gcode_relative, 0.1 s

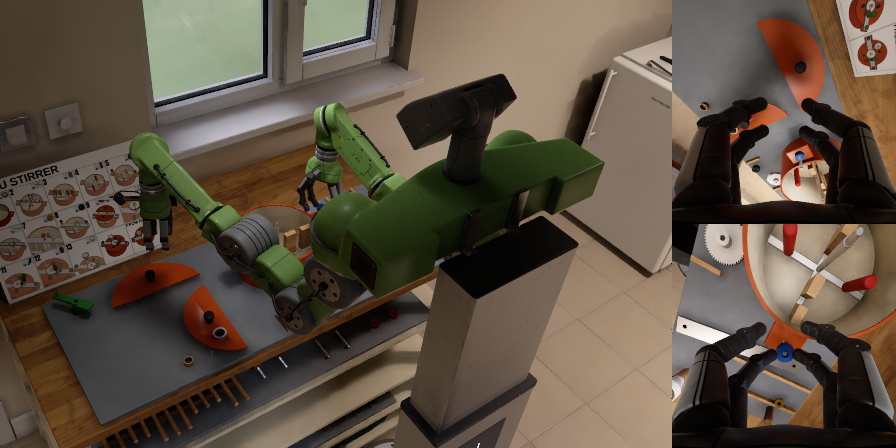R 551 -77 156, -9 15 -99, 87 50 0, 37, tips 18 -27 147, 18 26 147, -18 17 147, -18 -16 148. L 601 349 202, 0 0 -100, 87 -50 0, 37, tips 18 27 147, 18 -26 147, -18 -26 147, -18 27 146. Base. Camera -630 787 1367, 60 -47 -65, -57 -82 7

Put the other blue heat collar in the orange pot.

T1 G91 G1 X0.3 Y0.5 Z-7.4 A0.0 B0.0 C0.0 S37.4
T2 G91 G1 X0.0 Y0.0 Z0.0 A0.0 B0.0 C0.0 S36.7
